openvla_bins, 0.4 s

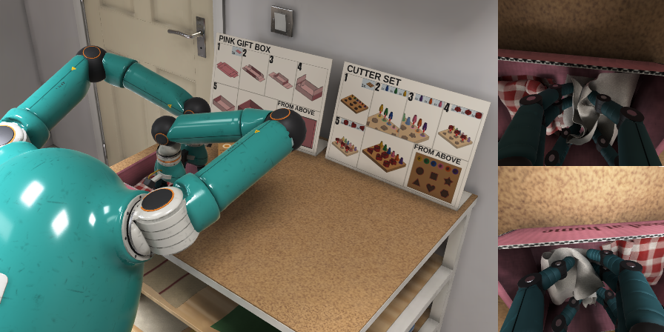R -199 95 1484, -2 76 65, -80 -40 44, 17, tips 0 -18 145, 12 16 146, -12 16 146. L -162 59 1545, -13 84 53, 81 40 -44, 18, tips 0 18 146, 12 -16 146, -12 -17 146. Base. Camera 897, 0 -85 -53

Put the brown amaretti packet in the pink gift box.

124 125 130 138 122 138 68 128 123 128 128 133 128 128 133 128 124 125 130 138 122 138 69 128 133 128 128 123 128 128 123 128 128 128 128
